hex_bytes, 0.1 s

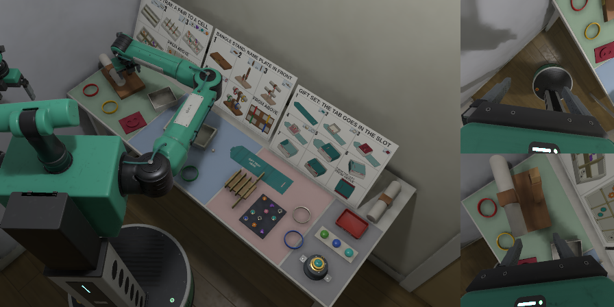R -432 1311 1232, -12 96 26, 88 -3 48, 66. L -778 1159 980, 0 100 0, 100 0 -2, 110. Base. Camera 1456, -1 85 53, 100 1 0

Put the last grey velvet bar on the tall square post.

6EF89D7BE7CF82F85C666800800800800800800000800800800
